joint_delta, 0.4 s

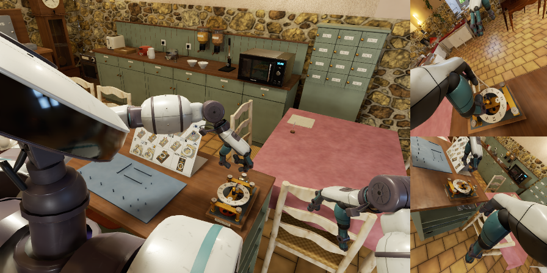R joints 10 55 26 124 75 -89 -10, 495 -455 251, -1 -1 -100, 87 50 -1, 119, tips 21 -14 152, 30 130 154, 6 130 155. L joints 96 21 -84 84 103 -61 -35, 690 -135 227, 0 1 -100, 5 100 1, 17, tips 24 -31 133, 26 -83 135, 9 -54 93. Torso joints 542. Base. Camera -108 -245 837, 83 25 -50, 30 -95 3

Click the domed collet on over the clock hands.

R499499499499499501499500t500500500i500500500 L450437502347515500370494t500496500i500503500m500500501 T501 B500500500
